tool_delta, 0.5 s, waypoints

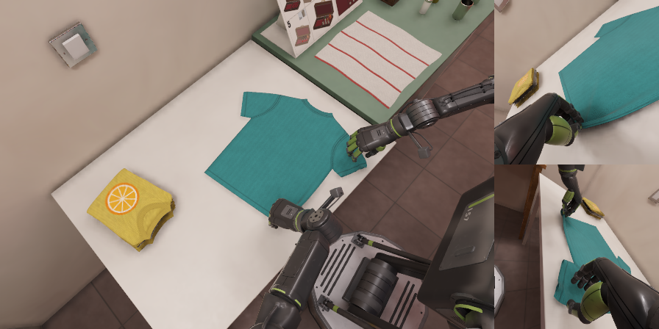R 329 907 438, -5 100 -1, -99 -5 -13, 30, tips 13 24 123, 22 69 127, 3 69 126, -12 69 121, -27 71 109. L 75 913 243, 0 100 0, 80 0 -60, 0, tips 15 -49 121, 22 -57 126, 3 -54 125, -12 -49 122, -27 -51 109. Base. Camera 942, -4 91 42, 100 4 0

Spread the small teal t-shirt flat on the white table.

R498498500500501490501t501500502i498501499m500500500r500500500l500501500 L500500500500500500500t505473483i497523490m502510495r500500500l500500500 B500500500
